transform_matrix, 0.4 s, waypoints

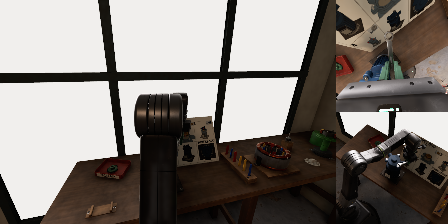R 565 -132 977, 0 0 -100, -42 -91 0, 12. Base. Camera -75 -9 1350, 95 -9 -30, -10 -100 0
matrix: 0.909 -0.416 0.002 0.565 -0.416 -0.909 0.000 -0.132 0.002 -0.001 -1.000 0.977; gripper: 0.012
base: 0.000 0.000 0.000

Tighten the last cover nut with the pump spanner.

matrix: 0.910 -0.415 0.000 0.557 -0.415 -0.910 0.000 -0.130 0.000 0.000 -1.000 0.976; gripper: 0.000
